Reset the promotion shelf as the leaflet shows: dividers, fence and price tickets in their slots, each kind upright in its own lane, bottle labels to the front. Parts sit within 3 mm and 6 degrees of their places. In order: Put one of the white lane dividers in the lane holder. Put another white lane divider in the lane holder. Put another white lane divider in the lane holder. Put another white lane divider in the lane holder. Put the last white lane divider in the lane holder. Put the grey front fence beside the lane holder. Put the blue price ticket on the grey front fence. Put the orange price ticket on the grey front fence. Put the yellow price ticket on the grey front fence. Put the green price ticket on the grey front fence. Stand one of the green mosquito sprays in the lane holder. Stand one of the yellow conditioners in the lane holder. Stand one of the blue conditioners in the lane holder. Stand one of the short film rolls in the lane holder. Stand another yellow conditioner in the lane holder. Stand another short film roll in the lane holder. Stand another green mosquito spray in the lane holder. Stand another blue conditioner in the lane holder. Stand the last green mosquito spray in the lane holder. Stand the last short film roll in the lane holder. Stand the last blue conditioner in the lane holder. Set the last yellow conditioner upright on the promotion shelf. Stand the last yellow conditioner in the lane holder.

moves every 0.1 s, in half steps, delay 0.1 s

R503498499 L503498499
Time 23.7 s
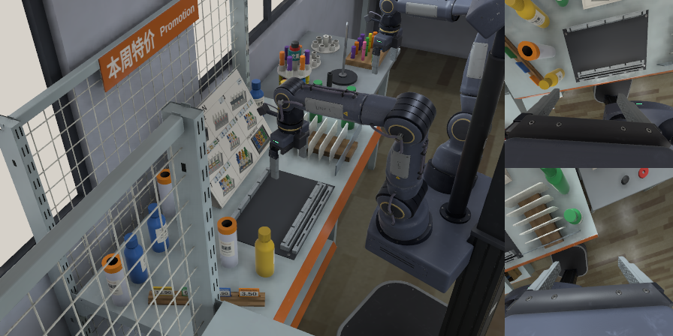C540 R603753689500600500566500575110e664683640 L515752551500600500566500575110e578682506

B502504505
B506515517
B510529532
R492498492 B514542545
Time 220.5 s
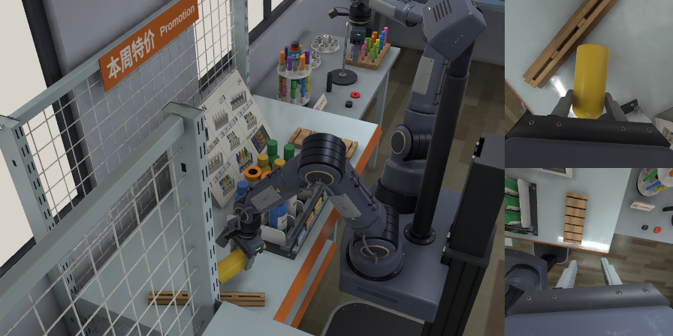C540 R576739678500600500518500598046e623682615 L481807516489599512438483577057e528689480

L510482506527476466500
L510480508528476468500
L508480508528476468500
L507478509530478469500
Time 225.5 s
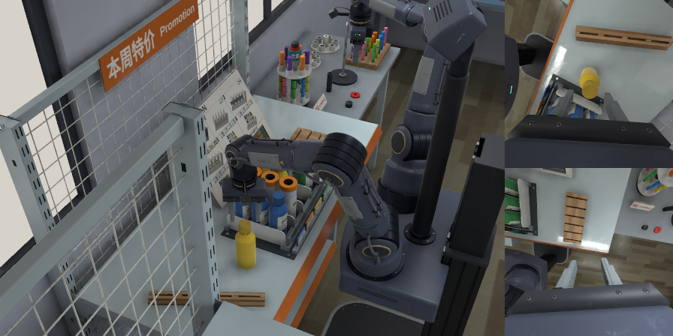C540 R576739678500600500518500598046e623682615 L484777525500600500400500502058e536687476

L501546498
L503526499
hold
hold
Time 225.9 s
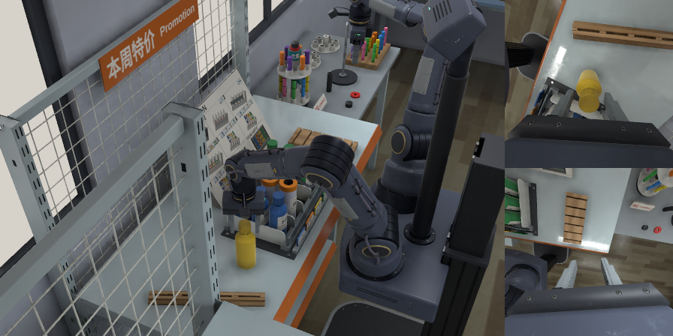C540 R576739678500600500518500598046e623682615 L484788525500600500400500502058e531689477

L503498499500500500460
L503498499500500500460
L501498498500500500460
hold
L501500498500500500460
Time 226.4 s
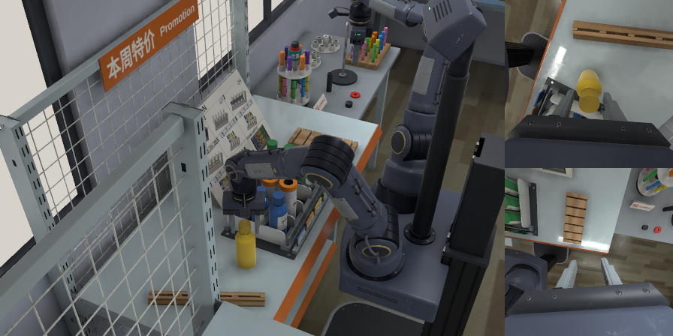C540 R576739678500600500518500598046e623682615 L484788525500600500400500502047e531689477

L503500499500500500467
hold
hold
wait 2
R499494487 L501470498
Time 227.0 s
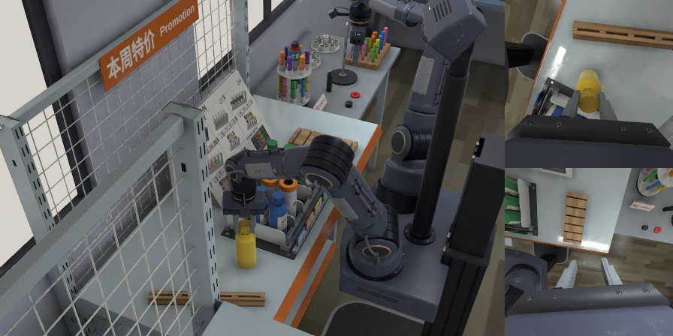C540 R576739678500600500518500598046e623682615 L484788525500600500400500502033e531689477

R496494472499502502500 L501438498
R492508451496510505500 L502404501
R486524434495518507500 L505382504
R479540415494524510500e515490443 L507370509
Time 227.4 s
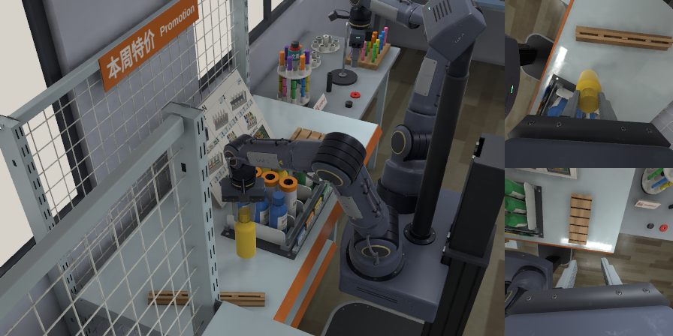C540 R574741670498600498523502597046e625681612 L484773525501600500400501502033e536686476

R476548406494528515500 L513374516
R474552402493532517500 L520378530
R474550402493532517500 L530386543
R475552405493530517500 L542412561502504501500
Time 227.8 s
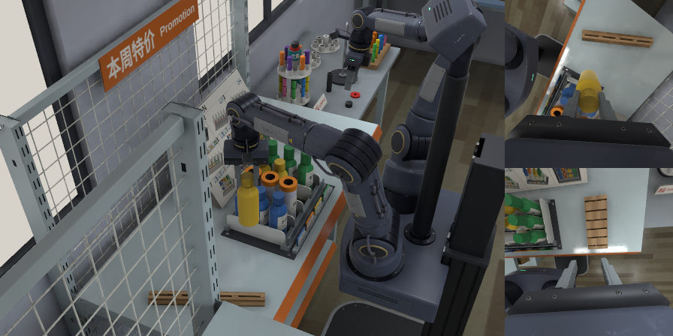C540 R569750652488599496541509591046e629679598 L487749529500600500400500502033e543684476

R475552403495530517500 L554432579502512501500
R478550408497528518500 L562446591500534500500
R481544421498524514500 L564450596500556500500e456506538
R487534443499516508500 L563446593500568500500e450510546
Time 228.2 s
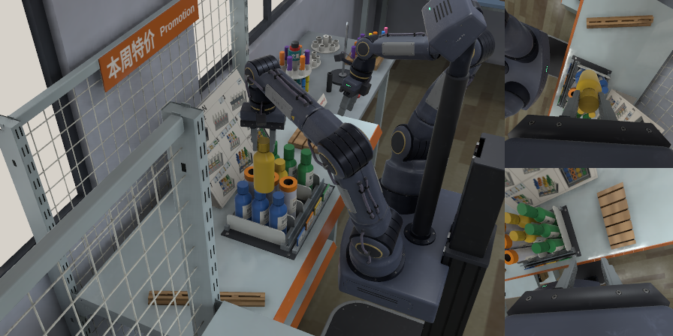C540 R563763630474596497560518578046e634680584 L499731548500600500402500520033e540684481

R492526462 L562436591502574501500
R496514483498502504500 L560430586503574499500
R500504494499500502500 L557428582501574498500
L551450571500564500500
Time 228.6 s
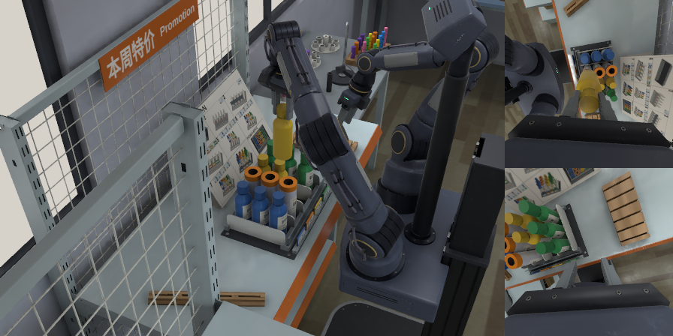C540 R561768623471596499564521574046e636681580 L512717567500600500428500569033e530686494

L543484559502552501500e497506559
L535530547502550501500e498504532
L528568538500556500500
L519598527500566500500
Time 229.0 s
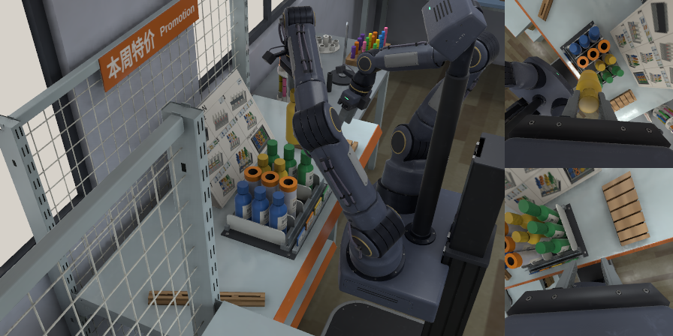C540 R561768623471596498563521574046e636681580 L520716579500600500458500591033e527688507

L516618520500574500500
L511624511500576500500
L507620505498574499500e457530499
L506616502499566497500e453534504
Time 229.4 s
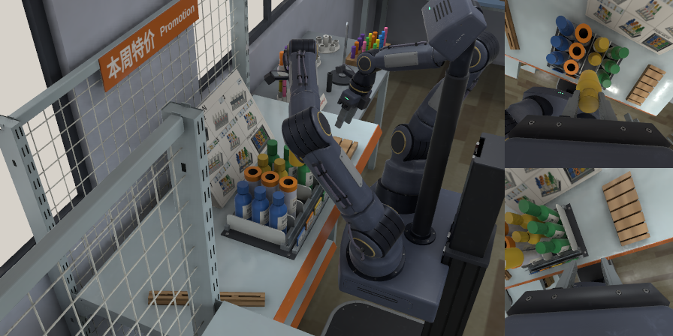C540 R561768623471596498563521574046e636681580 L523741585500600500511500599033e522691507

L504608500501554498500e460532507
L503586497500534500500
L503554497500514500500
L503526499
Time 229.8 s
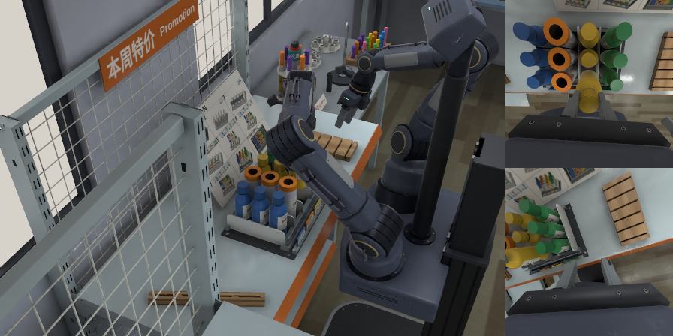C540 R561768623471596498563521574046e636681580 L524766585500600500550500586033e513698508

hold
hold
hold
hold
L499506497500486500500
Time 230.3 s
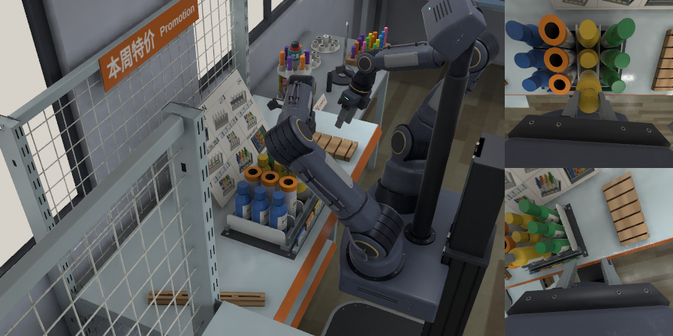C540 R561768623471596498563521574046e636681580 L524768585500600500551500586033e512698509

L497514497499472502500
L497518497499466502500
L499518497500468500500
L501530498500480500500
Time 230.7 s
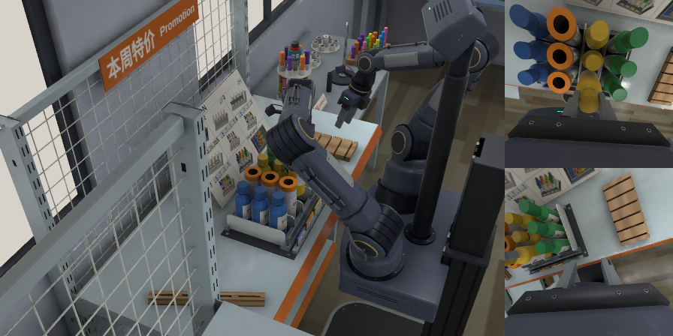C540 R561768623471596498563521574046e636681580 L523772585500600499532501595033e513698509

L501542498500492500500e485514509
L501548498
L501550498
L503540499
